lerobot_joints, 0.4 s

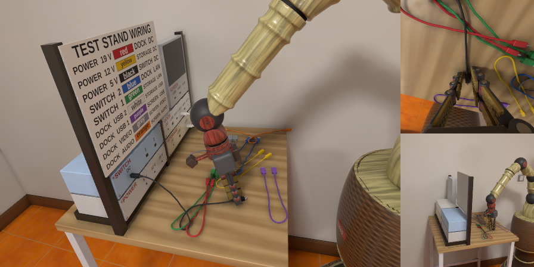R joints -3 13 36 91 -3 53 170, 522 12 24, -21 -5 -98, 25 -97 0, 20. Torso joints 115. Base. Camera 515 573 549, 14 -87 -48, -99 -10 -10
{"j1.pos": -2.6, "j2.pos": 12.6, "j3.pos": 35.7, "j4.pos": 90.6, "j5.pos": -2.9, "j6.pos": 53.2, "j7.pos": 170.1, "grip.pos": 15, "t1.pos": 115.2, "forward.pos": 0.0, "left.pos": 0.0, "turn_left.pos": 0.0}

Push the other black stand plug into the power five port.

{"j1.pos": -2.5, "j2.pos": 12.7, "j3.pos": 35.7, "j4.pos": 90.6, "j5.pos": -2.9, "j6.pos": 53.2, "j7.pos": 170.1, "grip.pos": 0, "t1.pos": 115.2, "forward.pos": 0.0, "left.pos": 0.0, "turn_left.pos": 0.0}
